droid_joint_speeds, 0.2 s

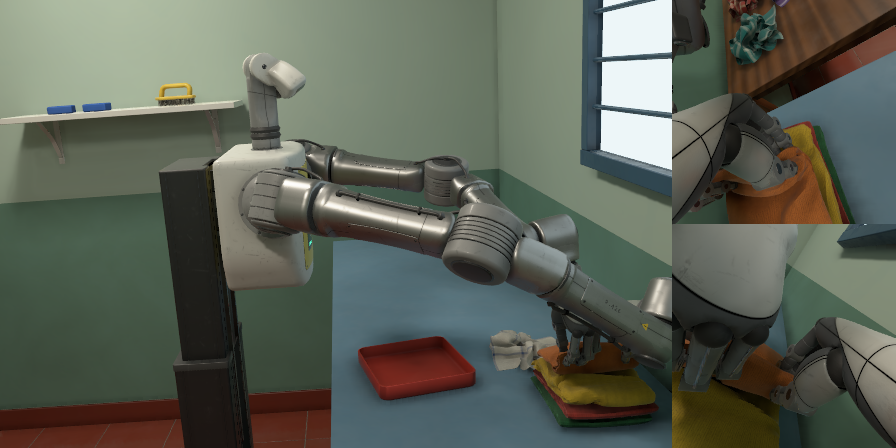R joints 73 51 -110 52 6 59 70, 731 -241 925, 0 33 -94, 21 92 32, 4, tips 16 37 134, 25 57 136, 7 57 136, -12 52 132. L joints 89 1 -87 64 83 -57 6, 622 -240 925, 1 32 -95, -26 92 30, 5, tips 17 -40 134, 25 -61 135, 6 -62 135, -12 -58 132. Torso joints 762. Base. Camera 197 -1420 1482, 0 98 -22, 100 -1 -7

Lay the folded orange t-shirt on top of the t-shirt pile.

[0.00, -0.02, -0.07, -0.09, -0.04, 0.02, 0.04, 1.00, 0.000, 0.000, 0.000, 0.000, 0.000, 0.000, 0.000, 0.000, 0.000, 0.000, 0.000, 0.000, -0.06, -0.06, 0.01, -0.09, -0.05, 0.11, 0.00, 0.99, 0.000, 0.000, 0.000, 0.000, 0.000, 0.000, 0.000, 0.000, 0.000, 0.000, 0.000, 0.000, 0.000, 0.000, 0.000, 0.00]
